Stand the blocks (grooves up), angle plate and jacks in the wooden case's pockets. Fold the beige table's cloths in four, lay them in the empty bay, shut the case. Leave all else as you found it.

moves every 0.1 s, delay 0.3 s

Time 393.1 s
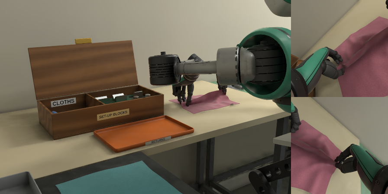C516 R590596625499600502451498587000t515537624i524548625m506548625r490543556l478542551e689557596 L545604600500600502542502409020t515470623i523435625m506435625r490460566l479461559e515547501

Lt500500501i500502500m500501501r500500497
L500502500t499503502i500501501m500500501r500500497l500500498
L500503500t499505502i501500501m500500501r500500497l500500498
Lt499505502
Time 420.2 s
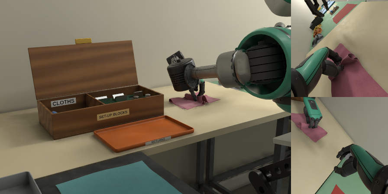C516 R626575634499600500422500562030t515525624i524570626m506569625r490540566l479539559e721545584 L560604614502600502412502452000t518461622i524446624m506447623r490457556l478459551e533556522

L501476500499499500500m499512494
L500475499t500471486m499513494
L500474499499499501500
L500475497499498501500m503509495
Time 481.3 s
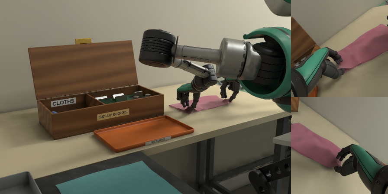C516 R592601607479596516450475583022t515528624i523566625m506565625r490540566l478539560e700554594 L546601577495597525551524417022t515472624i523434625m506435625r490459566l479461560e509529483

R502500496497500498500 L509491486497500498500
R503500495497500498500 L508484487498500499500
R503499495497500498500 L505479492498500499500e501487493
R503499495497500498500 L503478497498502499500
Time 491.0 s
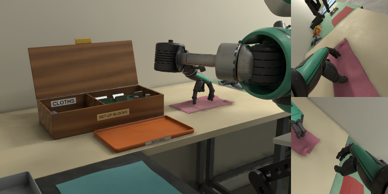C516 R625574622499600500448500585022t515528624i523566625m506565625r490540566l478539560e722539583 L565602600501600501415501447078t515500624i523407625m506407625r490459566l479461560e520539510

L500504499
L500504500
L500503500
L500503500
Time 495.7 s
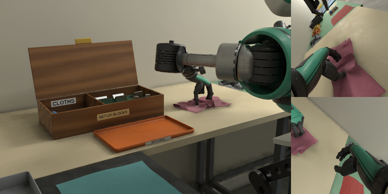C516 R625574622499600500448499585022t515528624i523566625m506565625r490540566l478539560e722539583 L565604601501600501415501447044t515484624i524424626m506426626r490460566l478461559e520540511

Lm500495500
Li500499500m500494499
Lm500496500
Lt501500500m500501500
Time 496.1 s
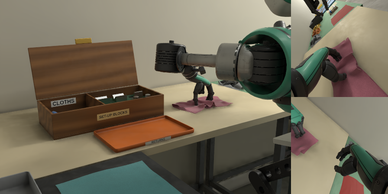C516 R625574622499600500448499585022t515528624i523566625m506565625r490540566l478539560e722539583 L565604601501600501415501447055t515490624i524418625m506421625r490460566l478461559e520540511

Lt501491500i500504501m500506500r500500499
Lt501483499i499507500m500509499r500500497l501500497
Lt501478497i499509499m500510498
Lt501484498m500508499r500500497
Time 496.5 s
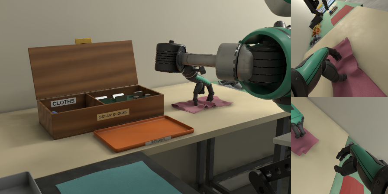C516 R625574622499600500448499585022t515528624i523566625m506565625r490540566l478539560e722539583 L565604601500600501415501447058t515492624i524418625m506418625r490460566l478461559e520540511

Lt501494500i500505500r500500497l501499498
Lm500503501l501499498
Li500504500m500503500r500500497l500500498
Lt500499500i500504500m500503500r500500497l500500498
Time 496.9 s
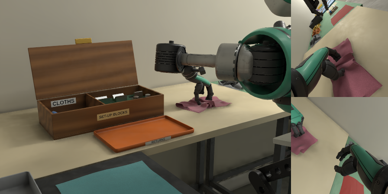C516 R625574622499600500448500585022t515528624i523566625m506565625r490540566l478539560e722539583 L565604600501600501415501447029t516472622i523426624m506429624r490460562l479461556e520540511

Li500504500m500503500l500500498
Lt500500501r499499498l500499499
Lt500501501r499498500
Lt500502500i501500500m500499500l500499501
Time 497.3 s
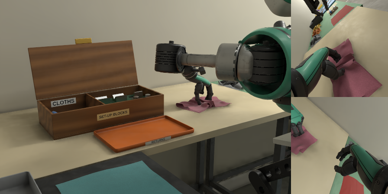C516 R625574622499600500448499585022t515528624i523566625m506565625r490540566l478539560e722539583 L565604600501600501415502447026t516472623i523430625m506433624r491460559l479460553e520540511

L499502499t500506501i501496501m500494501r500500503l500500503
L500499499t499512501i500491500m500489501r500500504l500501503
L500496499t499513501i500490500m500488501r500501503
L500493499500501499500t500511500i500492500r500500502l500500502
L500493500i500497500r500500502l500500502
L500496500t500502500r500500502
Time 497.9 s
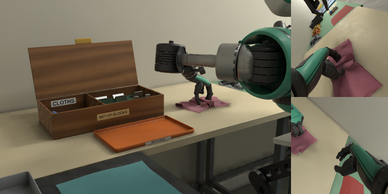C516 R625574622499600500448500585022t515528624i523566625m506565625r490540566l478539560e722539583 L565604600501600501415501447033t515476624i524428625m506429625r490459561l478460555e520540510

Lr500500502l500500502
L500499500t500499500r500500502l501500501
Ll501500501
Lr500501501
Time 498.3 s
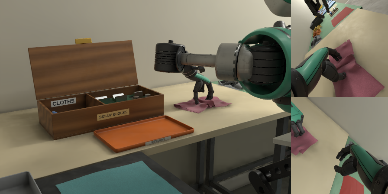C516 R625574622499600500448500585022t515528624i523566625m506565625r490540566l478539560e722539583 L565602600502600501415502447051t515487624i524421625m506421625r490459564l478460557e520540510

Ll500501501
hold
Lt500498500i500502500m500502500
L501500499500499500500t500495500
L501501498t500499500
L501502498500498500500t500499500
L501502498500498499500t500501500
L502501498
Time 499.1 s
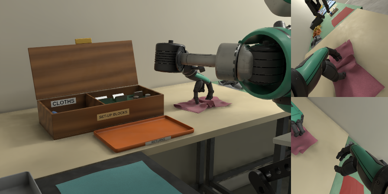C516 R625574622499600500448500585022t515528624i523566625m506565625r490540566l478539560e722539583 L565602600502600501415502447047t515484624i523422625m506422625r490460566l478461560e520540510

hold
hold
hold
L500500500
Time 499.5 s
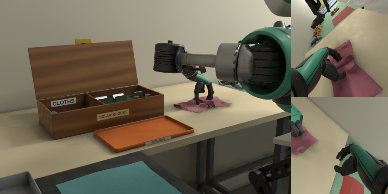C516 R625574622499600500448500585022t515528624i523566625m506565625r490540566l478539560e722539583 L565603599503600501416503445046t515484624i523423625m506423625r490460566l478461560e519540509

L500501500
L500502500
L500503500
L500503500
L500503499
Lt500496500i500504500m500504500
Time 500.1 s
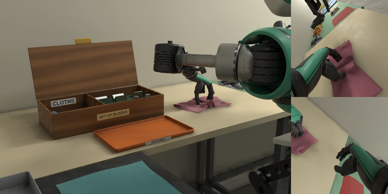C516 R625574622499600500448500585022t515528624i523566625m506565625r490540566l478539560e722539583 L565603599503600501416503445046t515484624i523423625m506423625r490460566l478461560e519540509

Lt500495500i500502500m500503500
Lt500499500m500502500
Lt501497500i500502500m500502500
L501502500t501490498i500506499m500506498r500499498l501500498
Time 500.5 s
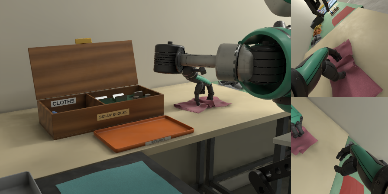C516 R625574622499600500448499585022t515528624i523566625m506565625r490540566l478539560e722539583 L565604599503600501416503445043t515483624i523424625m506424625r490460566l478461560e519540509

Lt500499500i500501500m500501500r500499500l501500500
L500502500t500494500i500502500m500503500r500500499l501500499
Lt501490498i500505499m500505499r500500498l500499498
L500502500t501482496i499510498m500510497r500500497l500500497
Lt501484495i499509498m500509497r500500497
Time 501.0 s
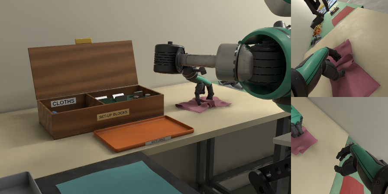C516 R625574622499600500448500585022t515528624i523566625m506565625r490540566l478539560e722539583 L565604599503600501416503445032t515476623i523429625m506429624r490459565l479461559e519540509

L500501500t501491498m500506499r500500497l501499498
L500501500t500500501i500502501m500502501r500500497l501499498
L500502500t500504502i500501501m500499501l501499498
Lt499504502m500499501r500499497l500500498
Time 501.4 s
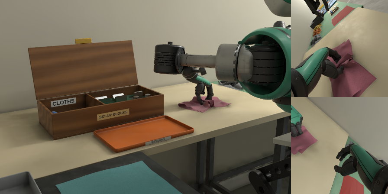C516 R625574622499600500448500585022t515528624i523566625m506565625r490540566l478539560e722539583 L565604599503600501416503445011t516462621i523436624m506437623r490460562l479461556e519541509

Lt499504502m500500501
Lt499504502m500500501r500499499l500499499
L499503499500500501500
L499503499t499505501i501499500m500499500r500500503l500500502
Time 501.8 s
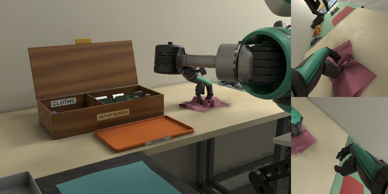C516 R625574622499600500448499585022t515528624i523566625m506565625r490540566l478539560e722539583 L566604600503600501416503445012t516464622i523437624m506438624r490459559l479460554e519541509

L499502499i501498501m500499501r500501508l500502507
Lt500499500i500500501m500501500r500501506l500502506
Lt501493499i499503500m500504499r500500501l500501502
Lt501487496i499506498m499507497r500500497l501500497
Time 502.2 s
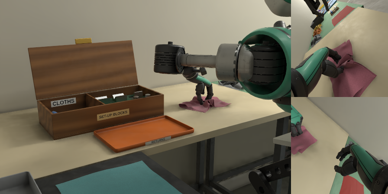C516 R625574622499600500448499585022t515528624i523566625m506565625r490540566l478539560e722539583 L566604600502600501416503445013t516465623i523437624m506437625r490459559l479459553e519541509

Lt501490497l501499497
Lt500495499i500504499m500503499r500500497l501499497
Lt500498500i500502500m500501500r500500497l500499498
Lt500500501i500501500l500500498
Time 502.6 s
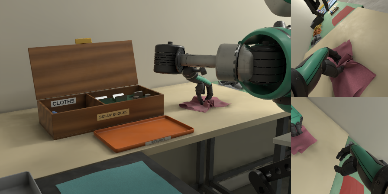C516 R625574622499600500448500585022t515528624i523566625m506565625r490540566l478539560e722539583 L566604599502600501416503445009t516462623i523437625m506440624r490459563l479461557e519541509

Lt500501500r499499498l500499498
Lt500501500m500500501
Lt500502500i500501500r499499501l500500501
Lt500502501i500500501r500500502
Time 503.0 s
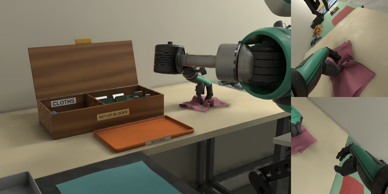C516 R625574622499600500448499585022t515528624i523566625m506565625r490540566l478539560e722539583 L565604599502600501416503445008t516462623i523437625m506440624r491460559l479460554e519541509

Lt500501501i500501500r500500503l501501503
Lt500494499i500503499m500503499
Lt501487496i499507498m500507497r500500499l500500499
Lt501485495i499508498m500508497r500500497
Li499508498
Lt502485494i499509497m500508496r500499497l501499498
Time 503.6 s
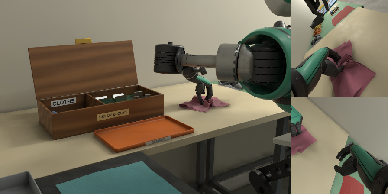C516 R625574622499600500448499585022t515528624i523566625m506565625r490540566l478539560e722539583 L565604599502600501416503445008t515462623i523438625m506441625r490459561l479460556e519541509

Lt502484494m499508496l501499498
Lr500499498
Lr500499498l500499498
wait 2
L500501500
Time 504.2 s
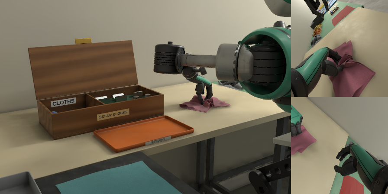C516 R625574622499600500448499585022t515528624i523566625m506565625r490540566l478539560e722539583 L565604599502600501416503445005t515461623i523439625m506442624r490458557l479459552e519541509

L500499500m500508497
L500494500
L500489500i499508498
L500482500
L500479500m500508497
L500477500t501485494
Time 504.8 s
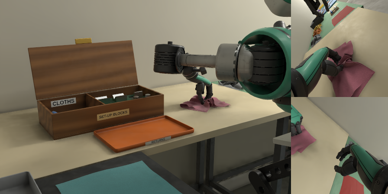C516 R625574622499600500448500585022t515528624i523566625m506565625r490540566l478539560e722539583 L565603599502600501416502445002t516459623i523441624m506443624r490458556l478458551e519540509

L500477500i499507498
L500477500499500501500e501486501
L500477500i499508497m499508496
L501477499
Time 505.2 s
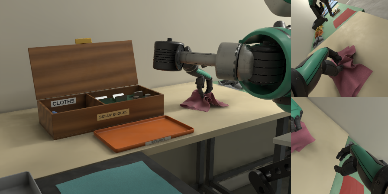C516 R625574622499600500448500585022t515528624i523566625m506565625r490540566l478539560e722539583 L565596599502600501416502445002t516459623i523442625m506443625r490458556l478458551e519537509

L500477499
L500477500t501484494
L500478500
L501477500
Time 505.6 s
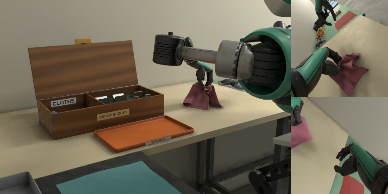C516 R625574622499600500448500585022t515528624i523566625m506565625r490540566l478539560e722539583 L565587599501600500416501445002t516460623i524443624m506443625r490458556l478458551e519533508

L500477500e502487500
L500477500499499501500
L500478500
L501481500
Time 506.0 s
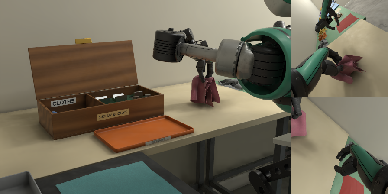C516 R625574622499600500448500585022t515528624i523566625m506565625r490540566l478539560e722539583 L565578599501600501416501445002t516460623i524443624m506443625r490458556l478458551e519529508

L501485500
L500489499
L500493500
hold
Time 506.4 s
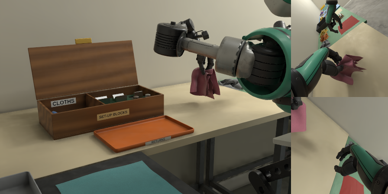C516 R625574622499600500448500585022t515528624i523566625m506565625r490540566l478539560e722539583 L565569600500600500417500444002t516460623i524443624m506443625r490458556l478458551e520525508

L500499500
hold
hold
hold
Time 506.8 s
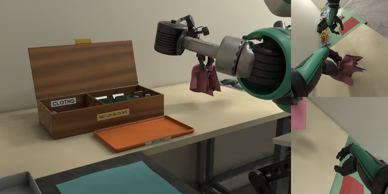C516 R625574622499600500448500585022t515528624i523566625m506565625r490540566l478539560e722539583 L565566600500600500417500444002t516460623i524443624m506443625r490458556l478458551e521524509

hold
hold
hold
hold
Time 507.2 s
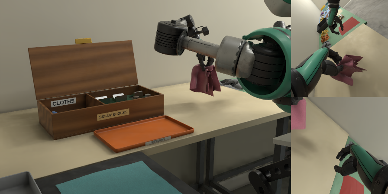C516 R625574622499600500448500585022t515528624i523566625m506565625r490540566l478539560e722539583 L565566600500600500417500444002t516460623i524443624m506443625r490458556l478458551e521524509

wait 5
L499499497500499500500
L498499494500498500500
L495498489500495500500
L492498484500492500500
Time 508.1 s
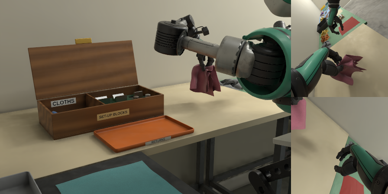C516 R625574622499600500448500585022t515528624i523566625m506565625r490540566l478539560e722539583 L565566600500600500417500444002t516460623i524443624m506443625r490458556l478458551e521524509

L488497478500489500500
L485497473500487500500e485492464
L484496471500485500500
L484496470500485500500
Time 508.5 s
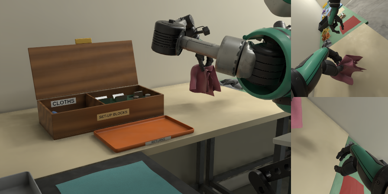C516 R625574622499600500448500585022t515528624i523566625m506565625r490540566l478539560e722539583 L563566596500600500421500439002t516460623i524443624m506443625r490458556l478458551e518523504

L484497471500485500500
L484497471499485500500
L483497471499485499500
L481497472499485500500e495501461
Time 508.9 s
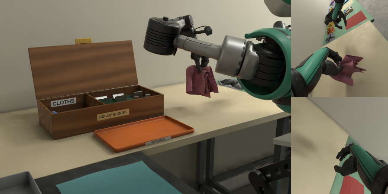C516 R625574622499600500448500585022t515528624i523566625m506565625r490540566l478539560e722539583 L557565585500600500434500425002t515460623i524443624m506443625r490458556l478458551e512521489

L478498473500486500500e497503462
L476498473500486500500e499504463
L475500473499485500500
L475499474499485500500m500509496
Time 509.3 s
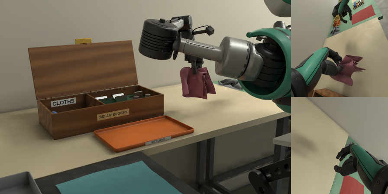C516 R625574622499600500448500585022t515528624i523566625m506565625r490540566l478539560e722539583 L550564573500600500452500412002t515460623i524443624m506443625r490458556l478458551e509521473

L475499474499485500500
L475499474499485500500t502483493
L475499474499485500500
L475499474500486500500
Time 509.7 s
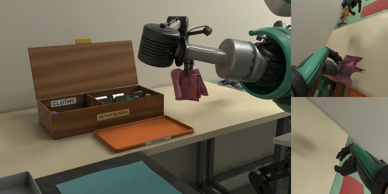C516 R625574622499600500448500585022t515528624i523566625m506565625r490540566l478539560e722539583 L540563562500600500471500404002t515460623i524443624m506443625r490458556l478458551e509524459

L474498474500486500500
L472499475499486500500
L470500476499487500500
L470500478499489500500i498507498
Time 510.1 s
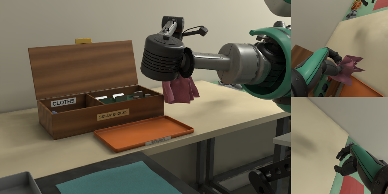C516 R625574622499600500448500585022t515528624i523566625m506565625r490540566l478539560e722539583 L530563552501600500491500400002t515460623i524443624m507443625r490458556l478458551e511530446

L480500485499493501500
L492500494
hold
hold
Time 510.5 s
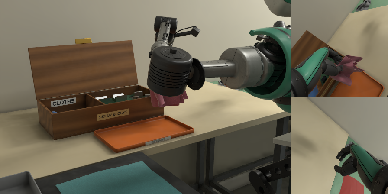C516 R625574622499600500448500585022t515528624i523566625m506565625r490540566l478539560e722539583 L519563543501600500509500400002t515460623i524443624m507443625r490458556l478458551e515536436

hold
L485500491500496500500
L470500482500493500500
L461501477500490500500
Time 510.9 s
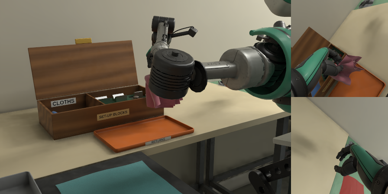C516 R625574622499600500448500585022t515528624i523566625m506565625r490540566l478539560e722539583 L517563541500600499512499401002t515460623i523443625m507444625r490458556l478458551e515537435

L461501478500490500500e509511487
L462501478500490500500e508512489
L462501478500491500500
L462501478500491500500
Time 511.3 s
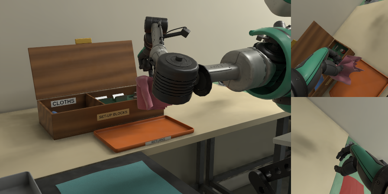C516 R625574622499600500448500585022t515528624i523566625m506565625r490540566l478539560e722539583 L507563536500600500520500402002t515460623i523443625m507444625r490458556l478458551e518539431

L462501478500491501500
L462501478500490501500
L462501478499490500500
L462501478499491500500
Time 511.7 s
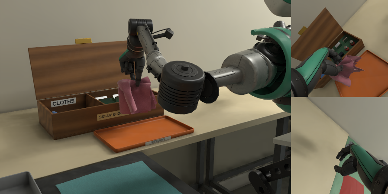C516 R625574622499600500448499585022t515528624i523566625m506565625r490540566l478539560e722539583 L492564527501600500532500405001t515460623i523443625m507444625r490458556l478458551e520543427

L462501479500491501500e501503500
L461503481500492501500e499503502
L461504483500494500500
L461508487500497500500
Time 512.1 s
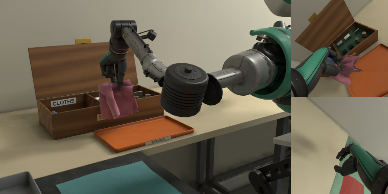C516 R625574622499600500448500585022t515528624i523566625m506565625r490540566l478539560e722539583 L476564518501600500544499410001t514460623i523443625m507443625r490458556l478458551e522544425

L461510491500498501500
L464512500
L468513509
L472515520i499507497
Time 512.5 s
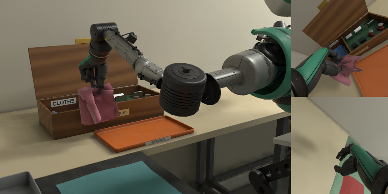C516 R625574622499600500448499585022t515528624i523566625m506565625r490540566l478539560e722539583 L461566511501600500552499415001t514460623i523443625m507443625r490458556l478458551e521544427

L476516529
L478516534
L480514535
L482511531501500502500
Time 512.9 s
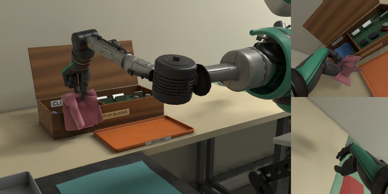C516 R625574622499600500448499585022t515528624i523566625m506565625r490540566l478539560e722539583 L447571514501600500552499415001t514460623i523443625m507443625r490458556l478458551e516539434

L486508525
L491505517
L495503511502499501500
L498501505
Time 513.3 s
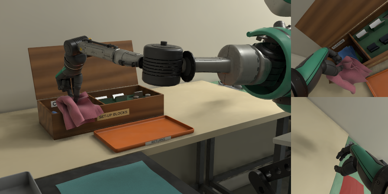C516 R625574622499600500448500585022t515528624i523566625m506565625r490540566l478539560e722539583 L439577527500600500552500415001t514460623i523443624m507443625r490458556l478458551e511533448

L499500502
hold
hold
hold
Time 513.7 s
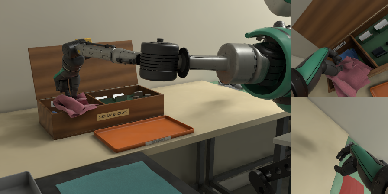C516 R625574622499600500448500585022t515528624i523566625m506565625r490540566l478539560e722539583 L436579532499600501553502415001t514460623i523443624m507443625r490458556l478458551e509532453

L500500501
L498501503
L496502506501500501500
L495503509502500501500
L493505511503500502500
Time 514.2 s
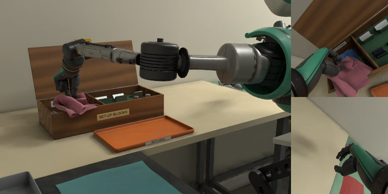C516 R625574622499600500448500585022t515528624i523566625m506565625r490540566l478539560e722539583 L436579532499600502553502415001t514460623i523443624m507443625r490458556l478458551e509532453

L491507514504500502500e498498513
L490509515504500503500
L490509515504500503500
L491510514505500504500
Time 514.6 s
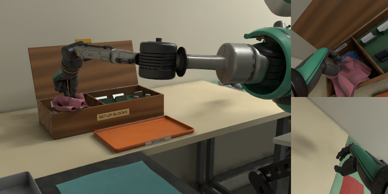C516 R625574622499600500448500585022t515528624i523566625m506565625r490540566l478539560e722539583 L433581537497600505553505415001t514460623i523443624m507443625r490458556l478458551e509532456

L491511513506500504500
L493513511506500504500
L494513509506500504500
L496511506505499503500
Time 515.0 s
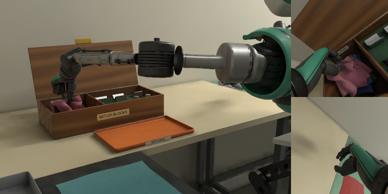C516 R625574622499600500448500585022t515528624i523566625m506565625r490540566l478539560e722539583 L429585543493599511552513416001t514460623i523443624m507443625r490458556l478458551e508533462

L497508504504499503500
L498506503503500502500
L499504501502500502500
hold
